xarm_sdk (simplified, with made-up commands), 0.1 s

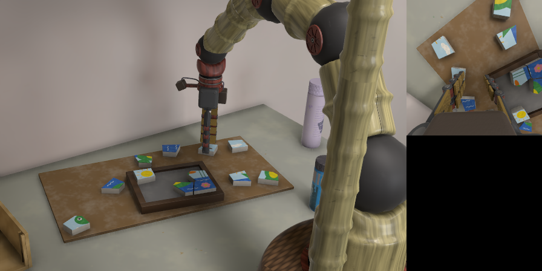R 694 -268 73, 0 1 -100, -66 75 1, 50. Camera -342 728 851, 64 -61 -47, -67 -74 4
arm.set_servo_cartesian([694.2, -268.0, 72.9, 179.7, 0.3, -139.0])
arm.set_gripper_position(325)

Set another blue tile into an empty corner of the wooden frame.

arm.set_servo_cartesian([715.5, -303.0, 66.1, 180.7, 0.1, -140.5])
